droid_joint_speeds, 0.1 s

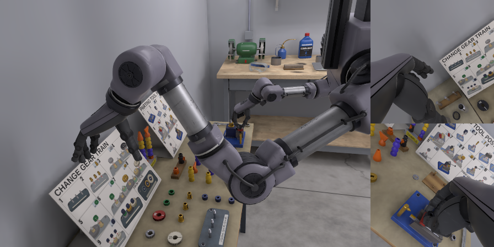R joints -23 44 124 29 -57 18, 392 -390 100, 0 0 -100, 99 13 0, 8, tips 18 40 123, 22 64 126, 5 61 126, -12 43 56, -28 40 51. L joints 54 27 96 28 -113 3, 594 425 438, 0 0 -100, -100 0 0, 96, tips 15 12 123, 26 -105 124, 5 -106 125, -16 -106 122, -40 -102 103. Torso joints 649. Base. Camera 272 868 759, 28 -85 -45, -96 -28 -8

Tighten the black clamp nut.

[0.03, -0.07, 0.01, -0.10, -0.07, 0.07, 1.00, 0.000, 0.000, 0.000, 0.000, 0.009, 0.005, 0.000, 0.000, 0.000, 0.000, 0.000, 0.000, 0.000, 0.000, 0.000, 0.00, 0.00, 0.00, 0.00, 0.00, 0.00, 0.00, 0.000, 0.000, 0.000, 0.000, 0.000, 0.000, 0.000, 0.000, 0.000, 0.000, 0.000, 0.000, 0.000, 0.000, 0.000, -0.001, 0.000, 0.000, 0.00]
